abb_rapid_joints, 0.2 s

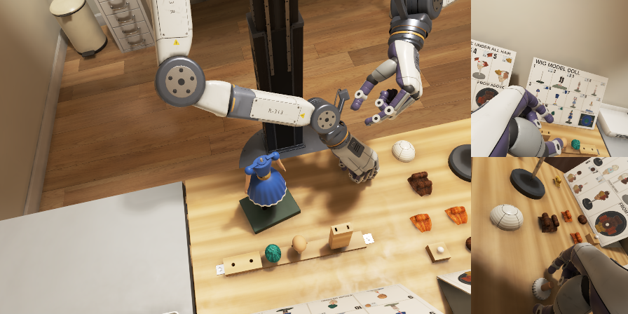R joints 46 12 -104 81 14 -38 56, 408 91 26, 0 0 -100, 65 76 0, 33, tips 15 14 125, 15 80 125, 7 44 74, -10 40 66, -22 39 59. L joints 7 39 -36 133 12 -51 94, 453 51 329, 21 -79 -57, -97 -26 0, 14, tips 15 -26 124, 15 -68 126, 7 -44 74, -10 -40 66, -21 -39 59. Torso joints 867. Base. Camera 854 -178 861, -57 -3 -82, 16 97 -15
T_ROB_R: MoveAbsJ [45.9,12.4,-104.0,80.6,13.5,-37.9,56.3], vmax, fine, tool0;
T_ROB_R: g_MoveTo 33.0;
T_ROB_R: Set_thumb [15.0,14.0,124.7];
T_ROB_R: Set_index [15.2,80.0,125.4];
T_ROB_R: Set_middle [6.6,43.9,73.8];
T_ROB_R: Set_ring [-10.0,40.2,65.7];
T_ROB_R: Set_little [-21.5,39.4,59.3];
T_ROB_L: MoveAbsJ [6.6,38.5,-36.1,133.0,12.1,-50.8,93.5], vmax, fine, tool0;
T_ROB_L: g_MoveTo 14.3;
T_ROB_L: Set_thumb [15.3,-26.4,124.3];
T_ROB_L: Set_index [15.3,-67.6,125.6];
T_ROB_L: Set_middle [6.7,-44.0,74.4];
T_ROB_L: Set_ring [-10.1,-40.2,65.9];
T_ROB_L: Set_little [-21.5,-38.8,59.4];
Set_torso [866.8];
Set_base [0.0,0.0,0.0];

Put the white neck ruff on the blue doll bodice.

T_ROB_R: MoveAbsJ [45.0,11.8,-103.9,78.6,12.8,-36.6,56.2], vmax, fine, tool0;
T_ROB_R: g_MoveTo 32.8;
T_ROB_R: Set_thumb [15.0,14.2,124.9];
T_ROB_R: Set_middle [6.6,43.9,73.9];
T_ROB_R: Set_ring [-10.0,40.2,65.5];
T_ROB_R: Set_little [-20.9,39.5,58.8];
T_ROB_L: g_MoveTo 14.1;
T_ROB_L: Set_thumb [15.2,-26.1,124.3];
T_ROB_L: Set_index [15.1,-67.5,125.5];
T_ROB_L: Set_middle [6.6,-44.1,74.0];
T_ROB_L: Set_ring [-10.1,-40.2,65.8];
T_ROB_L: Set_little [-21.1,-38.9,58.7];
